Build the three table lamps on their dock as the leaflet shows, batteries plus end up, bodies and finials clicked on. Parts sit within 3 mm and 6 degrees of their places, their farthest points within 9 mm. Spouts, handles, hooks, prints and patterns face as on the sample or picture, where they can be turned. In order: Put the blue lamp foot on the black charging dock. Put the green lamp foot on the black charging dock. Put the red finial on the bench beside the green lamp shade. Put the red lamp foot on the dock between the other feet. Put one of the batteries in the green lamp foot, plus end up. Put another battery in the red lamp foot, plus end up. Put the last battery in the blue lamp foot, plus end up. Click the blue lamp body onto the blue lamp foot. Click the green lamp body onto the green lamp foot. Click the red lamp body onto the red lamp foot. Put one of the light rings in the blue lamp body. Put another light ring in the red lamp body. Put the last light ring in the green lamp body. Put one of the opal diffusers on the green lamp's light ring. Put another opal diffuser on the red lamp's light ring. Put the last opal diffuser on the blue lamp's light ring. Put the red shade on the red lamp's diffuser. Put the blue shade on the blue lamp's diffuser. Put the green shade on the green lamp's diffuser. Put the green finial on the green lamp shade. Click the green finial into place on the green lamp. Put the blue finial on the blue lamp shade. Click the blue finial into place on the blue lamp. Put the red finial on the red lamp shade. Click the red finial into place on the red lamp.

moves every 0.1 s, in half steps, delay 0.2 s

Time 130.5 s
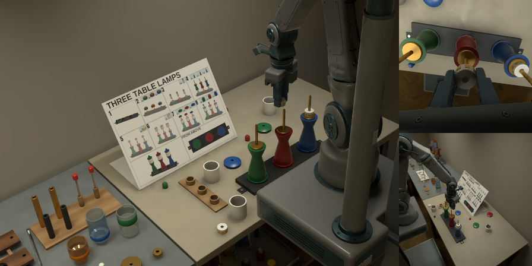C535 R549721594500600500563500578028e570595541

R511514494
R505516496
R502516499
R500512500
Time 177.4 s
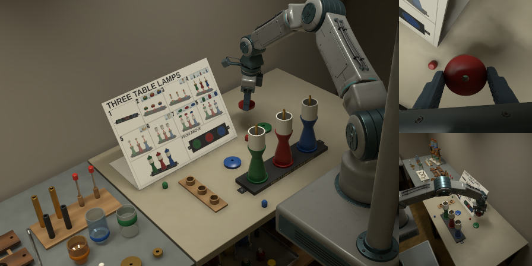C535 R530752647490599503524500597058e576642584

R538448434498538501500
R534448433498538501500
R531448432497538499500
R523448428499538498500
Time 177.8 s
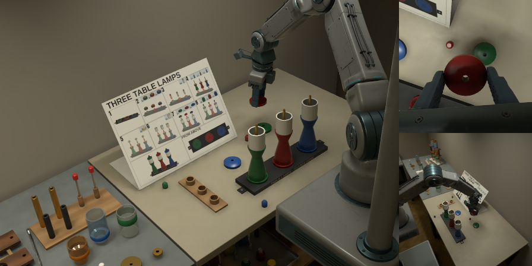C535 R538742634491599505549500587058e579624573

R522446424499538498500
R519444421500536500500
R518442417498532501500
R515446416498522501500
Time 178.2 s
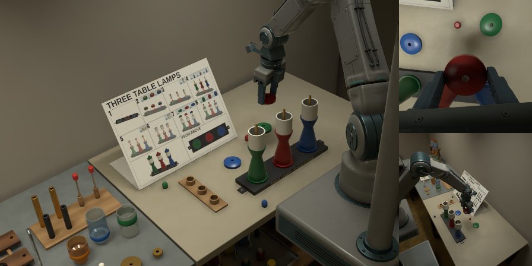C535 R543731619493599508571500570058e579610557

R513452421
R508470440499504498500
R507488459
R503502480
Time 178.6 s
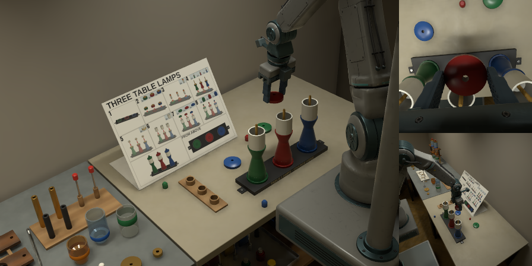C535 R546720603493599508580500560058e581600542

hold
R499502498
hold
hold
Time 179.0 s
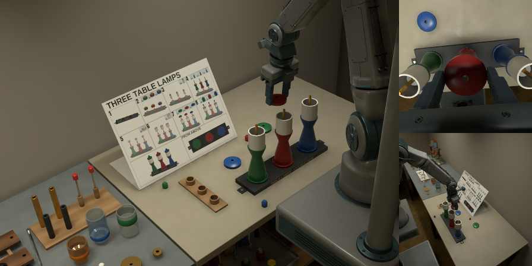C535 R546720599494600508580500560058e581600540

hold
R508502493
R516506484
R521508476
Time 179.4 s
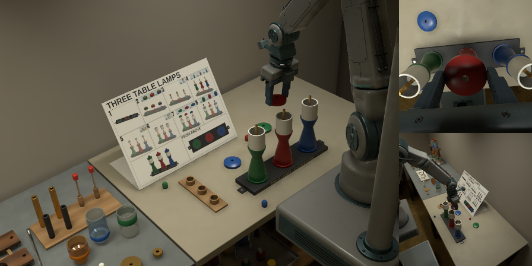C535 R547720598494600508580500560058e581599540

R521510476
R517510481
R511512488
R504514494
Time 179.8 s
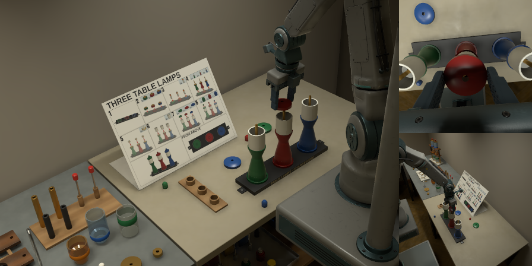C535 R551722594494599508580500560058e582598537

R501516497
R500512500
hold
hold
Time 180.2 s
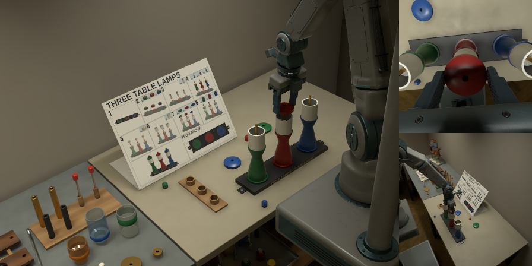C535 R551725593494600508580500560058e582599539

hold
R500512500
R500522500
R500524500
R501518502
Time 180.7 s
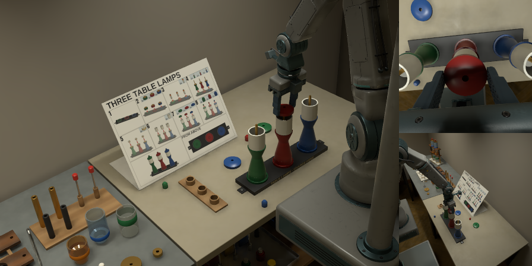C535 R551728593494600508580500560058e581600541

R500512500
R500508500500500500515
hold
hold
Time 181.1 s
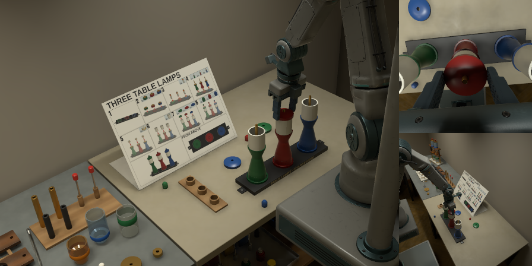C535 R551730593494599508580500560067e580601543

hold
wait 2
R500480500
R498460501500500500506
R488454508
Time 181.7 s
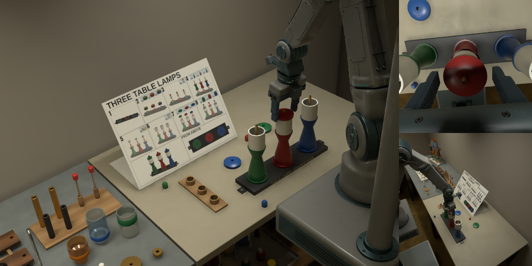C535 R551730593494600508580500560073e581601542

R472468518
R450502532
R432532541
R419556541498504501500
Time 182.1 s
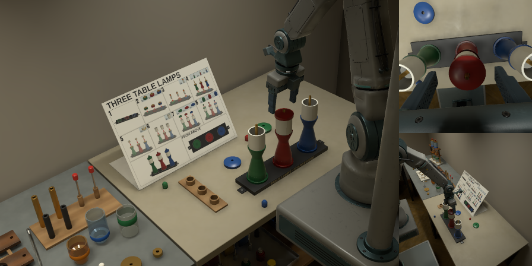C535 R548723596494599508580500560079e579600541

R415564534498510501500
R415566517497522499500
R417564504495532498500
R421564492494538496500
